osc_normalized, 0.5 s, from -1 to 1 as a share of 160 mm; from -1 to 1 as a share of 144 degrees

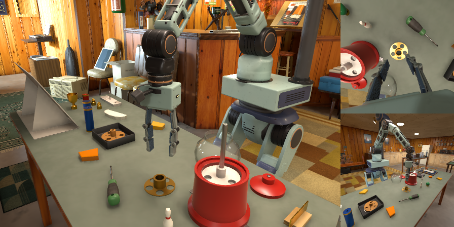R 536 115 143, 0 0 -100, 54 -84 0, 58. Base. Camera 864 665 486, -51 -78 -36, -84 55 0

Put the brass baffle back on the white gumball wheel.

[0.016, -0.040, -0.323, 0.000, 0.000, 0.000, 0.16, 0.000, 0.000, 0.000]
